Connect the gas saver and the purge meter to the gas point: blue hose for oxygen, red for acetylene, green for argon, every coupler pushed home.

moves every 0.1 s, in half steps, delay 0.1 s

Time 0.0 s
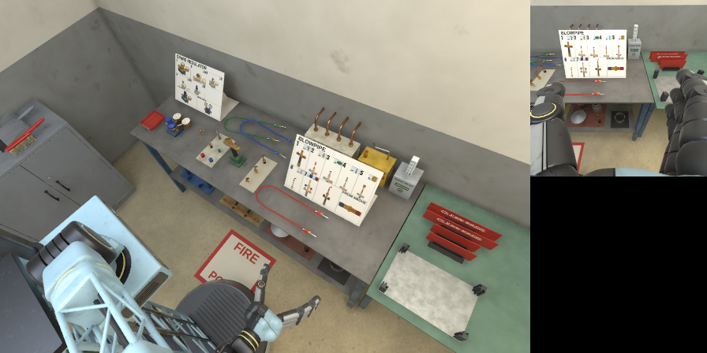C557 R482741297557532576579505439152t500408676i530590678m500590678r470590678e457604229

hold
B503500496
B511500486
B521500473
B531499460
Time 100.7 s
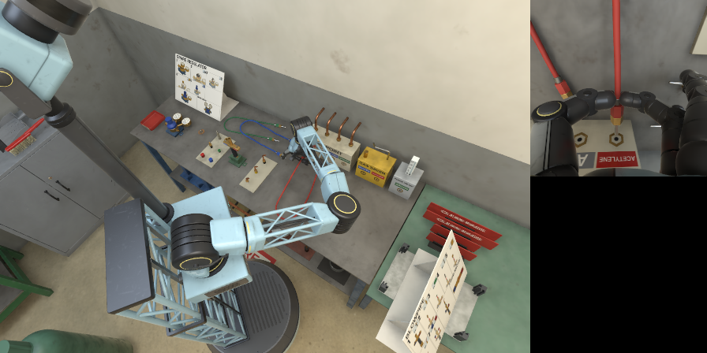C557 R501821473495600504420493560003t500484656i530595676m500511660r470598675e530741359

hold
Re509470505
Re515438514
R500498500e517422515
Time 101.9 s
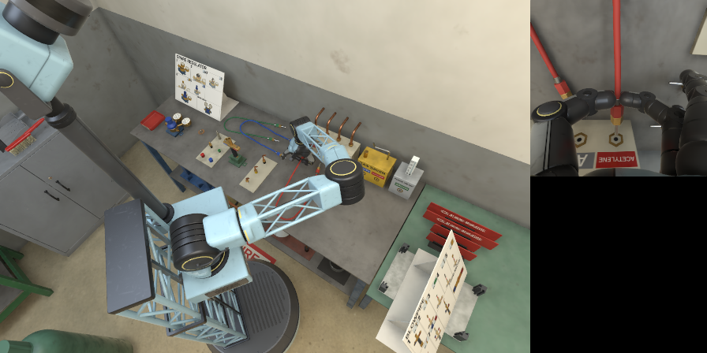C557 R501821473495600504420493560003t500484656i530595676m500511660r470598676e533704369

hold
hold
hold
hold
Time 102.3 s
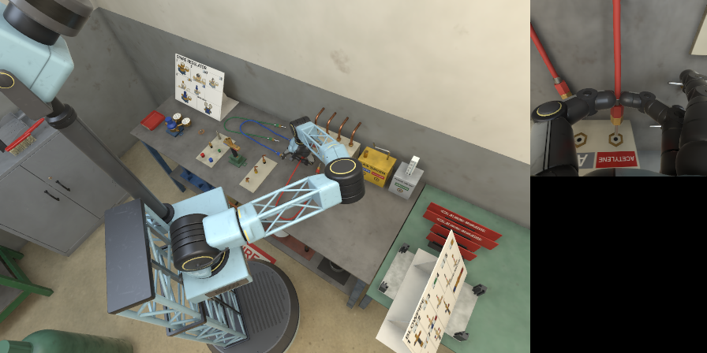C557 R501821473495600504420493559003t500484656i530595676m500511660r470598676e533704369

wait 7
R500500500499500502500
hold
hold
R498500499
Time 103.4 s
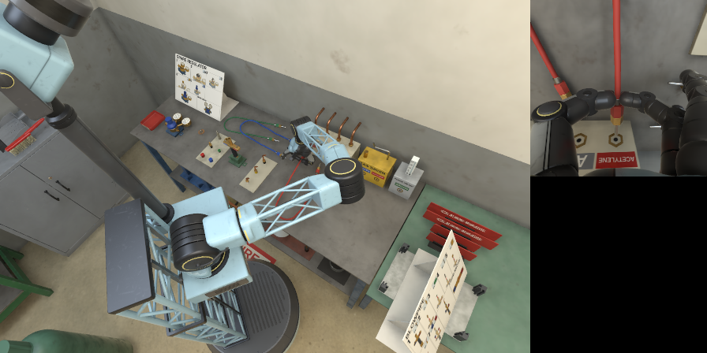C557 R501821473494600504420493559003t500484656i530595676m500511660r470598676e533704369

hold
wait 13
R501502505499502502500
R504506512498504503500
R505506515496504502500
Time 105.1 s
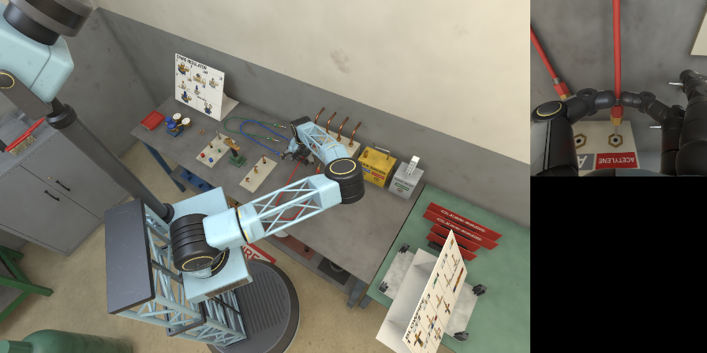C557 R501822474493600504420493560003t500484656i530595676m500511660r470598676e533705370

R506502513496502502500
R507498511
R508498510
R508498510
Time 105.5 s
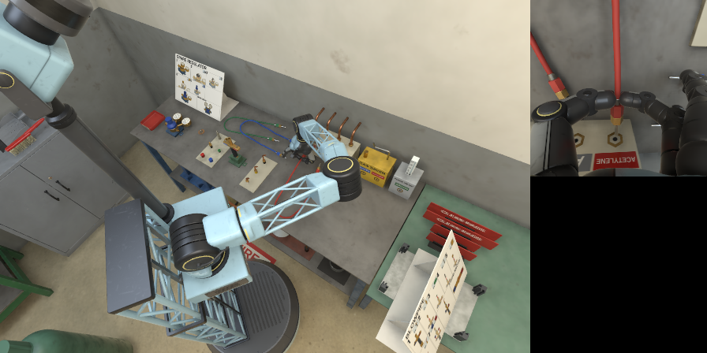C557 R502822477491600501421492561003t500484656i530595676m500511660r470598676e532706373

R507500509
R507500509
R508500510
R509498512
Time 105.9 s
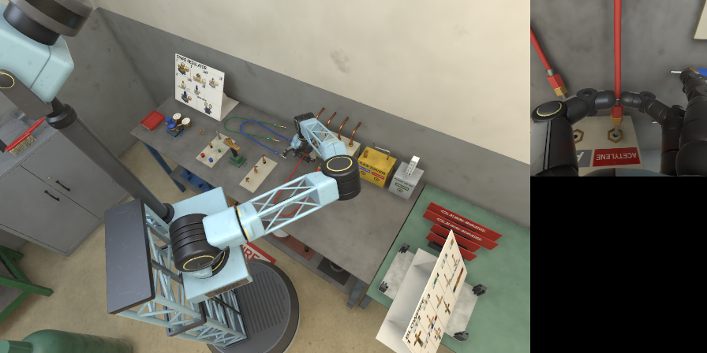C557 R503823478492600502422492561003t500484656i530595676m500511660r470598676e531707374

R509498512
R505498508
hold
hold
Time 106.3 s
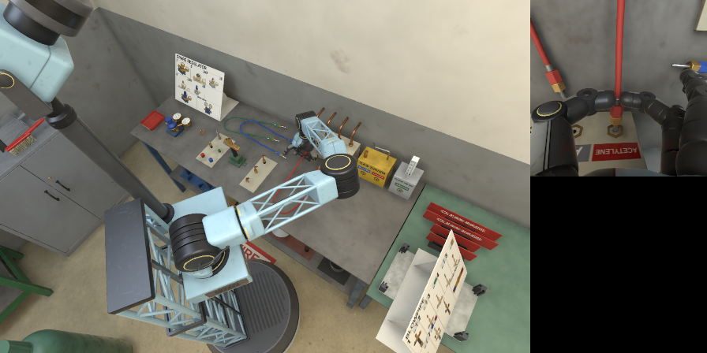C557 R505822480491600501422492562003t500484657i530595676m500511660r470598676e531707376

hold
R507500509505496496500t500517490i500499500m500471480r500499500e501508498
R511498516509492493500t500514492i500497501m500475484r500498501e501504498
R516498519510490492500t500511494m500480488r500497501
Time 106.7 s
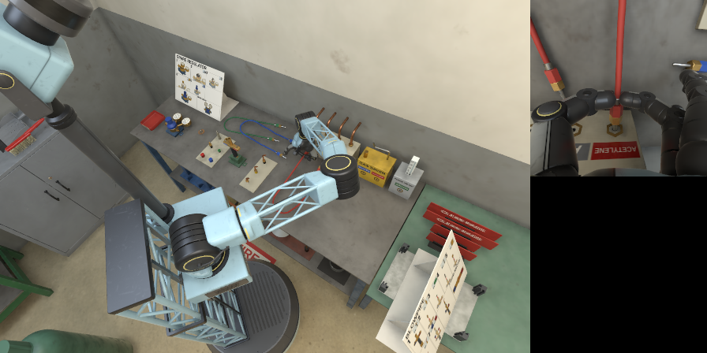C557 R506823481493600503420493560004t500484657i530594677m500511660r470597676e531707375

R514498520509490493500t500509496i500499500m500483491
R515498521508494495500t500508496i500501500m500485492
R518500525t500507497m500487493r500499500
R514500520m500488493
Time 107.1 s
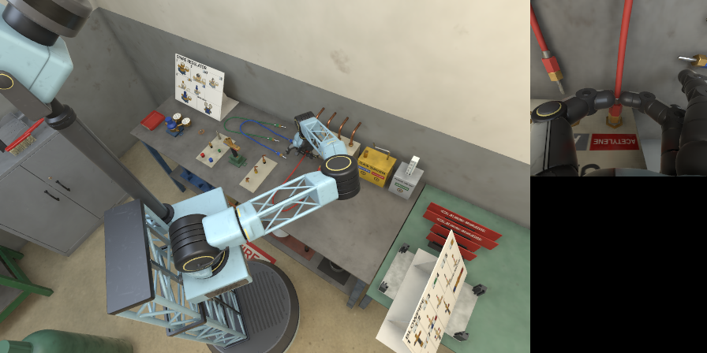C557 R508822484497600508417493556005t500483658i530593677m500511661r470594677e531707375

R511500516t500507497m500489494
Rt500506497i500500499r500501500
R510500515
R507500509m500490495
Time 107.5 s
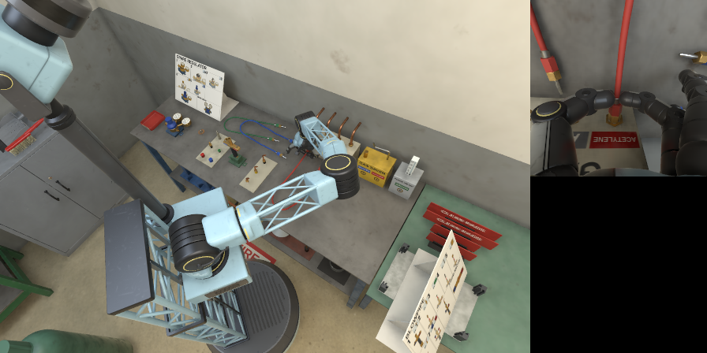C557 R508822484497600509418493556005t500482657i530593676m500511660r470594677e531707375

R502500501i500501500
R498500496t500506498
R494500494
hold
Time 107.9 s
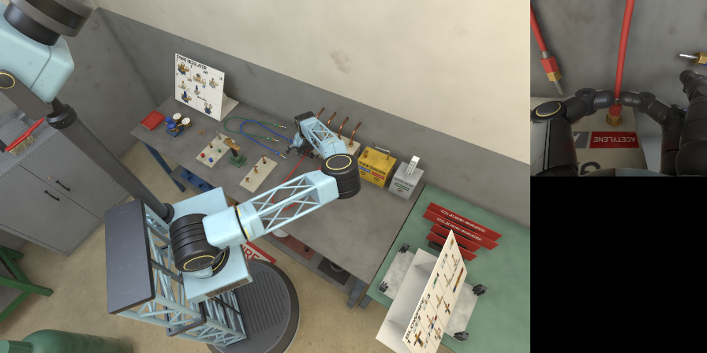C557 R508822484497600509417493556005t500482658i530594676m500511661r470594677e531706375

R496502495
hold
hold
R496502500t500505497i500503499m500492495r500503498
R495498501t500500499i500515492m500501498r500514492e499504502
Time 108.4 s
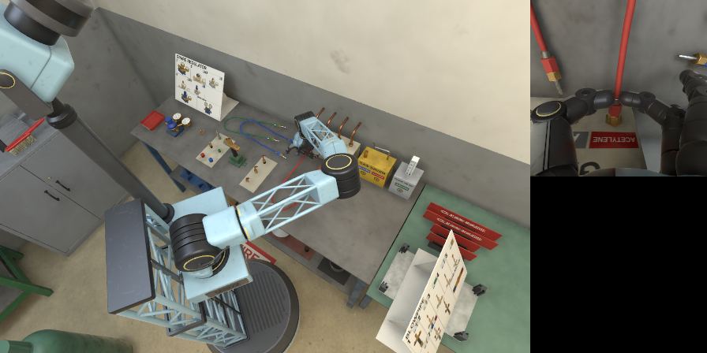C557 R508822484497600509417493555005t500482658i530594676m500511661r470595677e531706375

R493482496t500494500i500524485m500509499r500517491e502492497
R493462491t500493500i500521486m500512500r500521487e507476488
R496448488t500493500i500515489m500511501r500517488e508472484
R496446488t500496500i500509493m500506500r500511491
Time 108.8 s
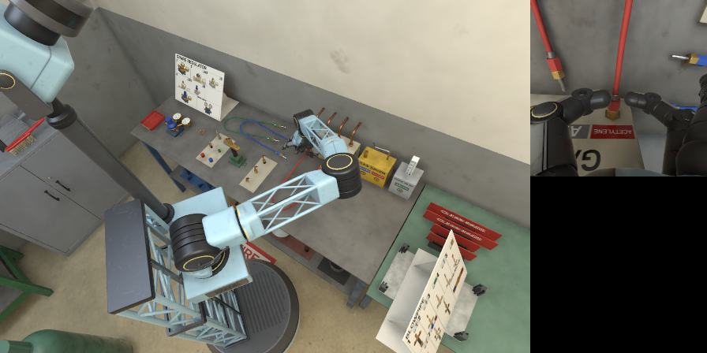C557 R507817483497600509417493555020t500477658i530618662m500520660r470615665e532704374

R497452489r500507494
R497460489
R499474495
hold
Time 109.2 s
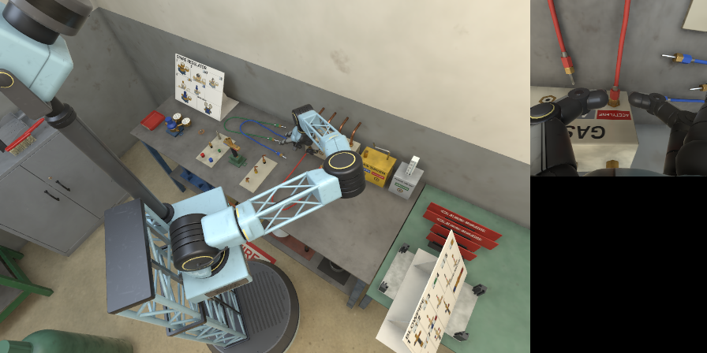C557 R506807481497600509417493555026t500474658i530624657m500523660r470624658e533696370

hold
hold
R516506481501498503500e510514476
R534512460500496507500e519518449
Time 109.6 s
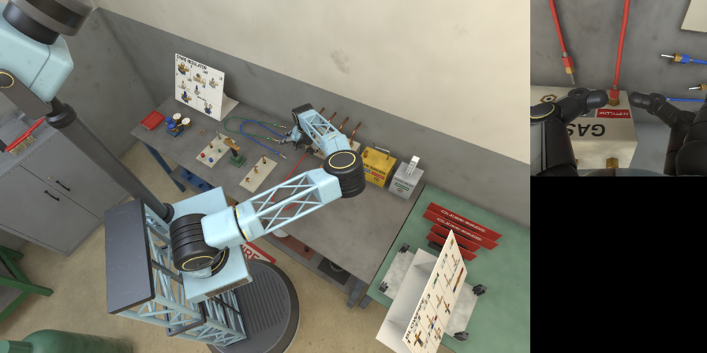C557 R507807480497600509417492555027t500474658i530624657m500524660r470625657e534697369

R549518441503494511500e526528425
R556522433503492514500e526532413
R555528435503492514500e521534422
R547530442503494511500e515532432
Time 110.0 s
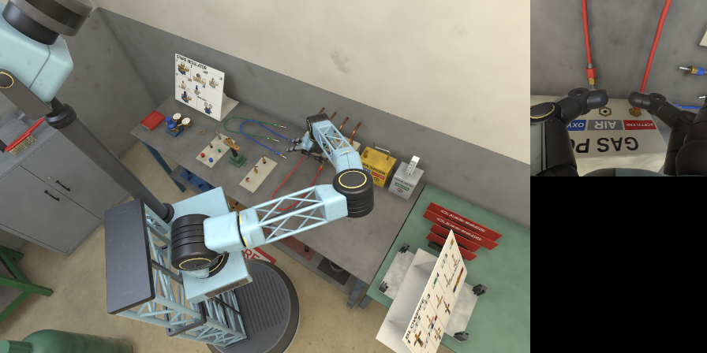C557 R517811468488599510415485551027t500474658i530624657m500524660r470625657e538701356

R539524454502496508500e514526445
R531518465500498507500e507520462
R519512481
hold
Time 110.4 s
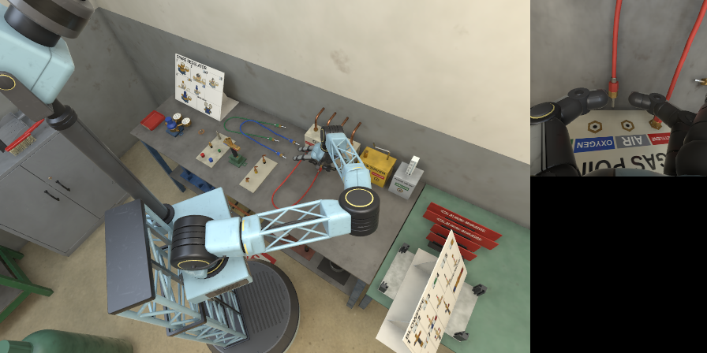C557 R524816459482598511415479548027t500474658i530624657m500524660r470625657e540707343

hold
hold
R493526503
R490552505499500502500
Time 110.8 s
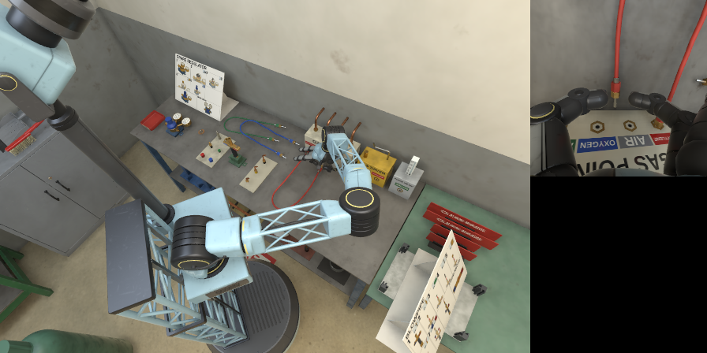C557 R524818459482598511415479548027t500474658i530624657m500524660r470625657e540708344

R486564508e495540520
R489560507497500501500e493544519
R489550503
R492538505
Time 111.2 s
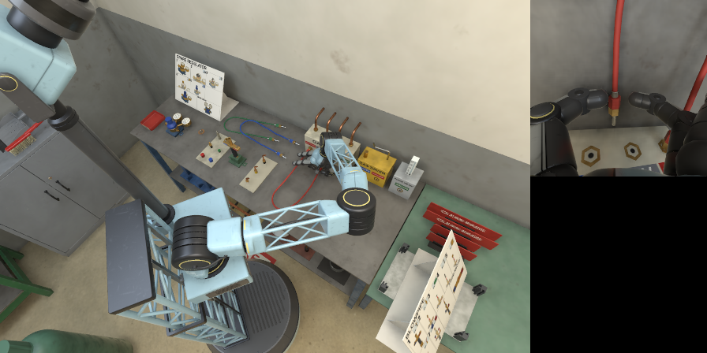C557 R521831460481598509415479549027t500474658i530624657m500524660r470625657e539716348

R496522502
Rt500502501m500498500r500499501
Rt500505501m500495500
hold
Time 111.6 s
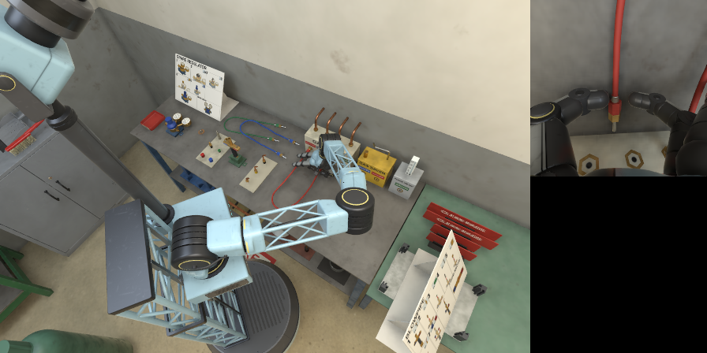C557 R521832460482598510415480549023t500476657i530624657m500522660r470626656e539716349

R495514501m500495500
Rt500504501m500495500
Rm500495500
Rt500504501m500495500
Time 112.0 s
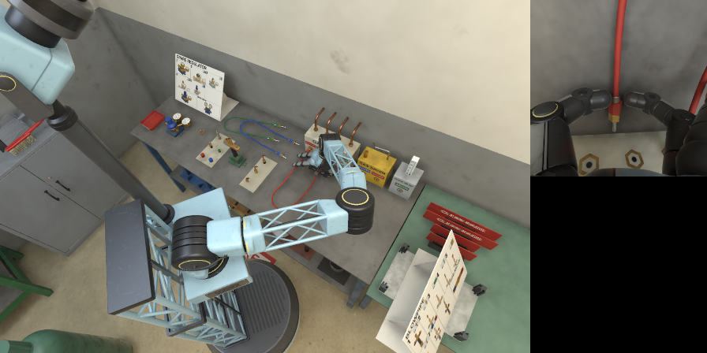C557 R521832460482598510415480549013t500479657i530624657m500516660r470626655e539716349

Rt500504500m500495500
Rt500504500m500495500
Rt500504500m500495500
Rt500503499i500499500m500494497r500498502
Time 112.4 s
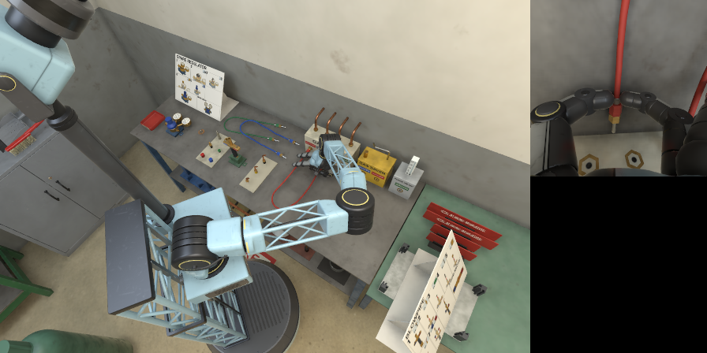C557 R521832460482598510415479548006t500482657i530624657m500511661r470626655e539717349

Rt500512494i500494505m500481488r500495505
Rt500519489i500493506m500471478r500491508
Rt500521487i500492506m500468475r500491508
Ri500492506r500491507
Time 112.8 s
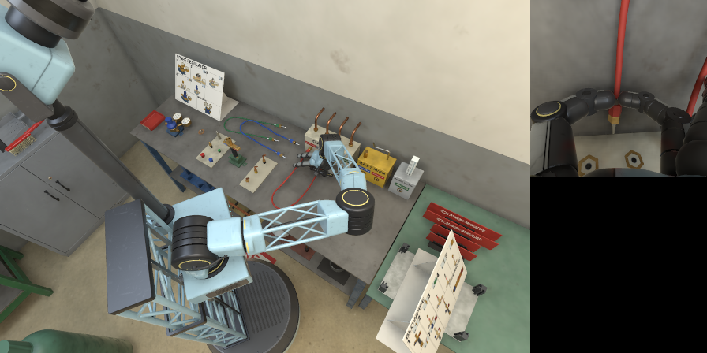C557 R521832461481598510415479548002t500484656i530619662m500509659r470624658e539717348

Rt500518489i500492506m500471479r500490508
Rt500516491i500492505m500474482r500492506
Rt500514493i500492505m500477485r500492506
Rt500512494i500493504m500480488
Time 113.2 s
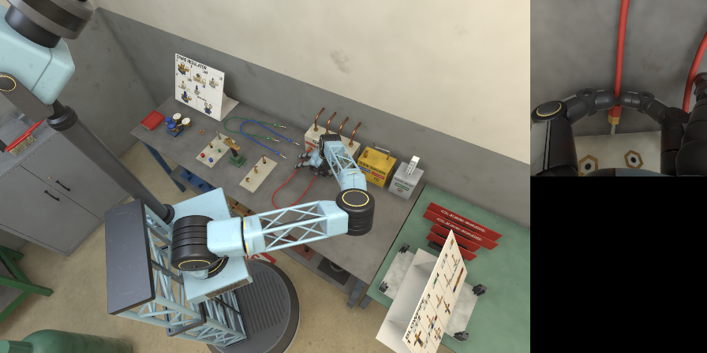C557 R521832461481598511415478548002t500484657i530609669m500509660r470620661e539717348

Rt500510495m500483490r500492506
Rt500508497i500499500m500487493
Rt500506498i500503499m500490495
R497510498t500504499i500505497m500494497r500494504
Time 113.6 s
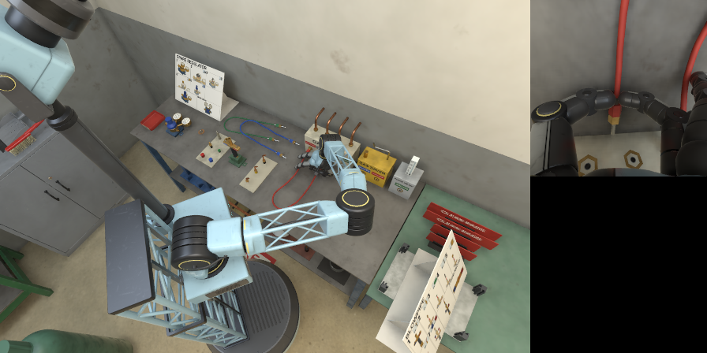C557 R521832461481598511415478548003t500483657i530606670m500509660r470618662e539717348

R492494498498492499500i500506496r500496503
R487474499497484498500t500504499i500506496r500498502
R478462498497476498500i500505496r500499501e500476512
R472458500499468497500i500503498r500501499e500474512
